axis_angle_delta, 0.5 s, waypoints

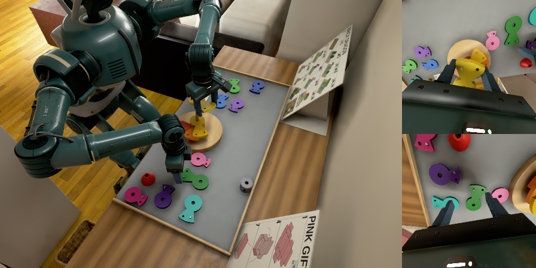R 460 -241 839, 5 2 -100, -39 92 0, 73. L 462 -39 939, 7 5 -100, -43 -90 -8, 57. Base. Camera 714 -606 1564, -27 57 -78, 90 43 -1

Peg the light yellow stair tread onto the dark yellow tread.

right position: 0.0 0.0 0.0
left position: 0.0 0.0 0.8; rotation: -0.88 0.42 -0.22 5.2; gripper: 5.4
base: 0.0 0.0 0.0
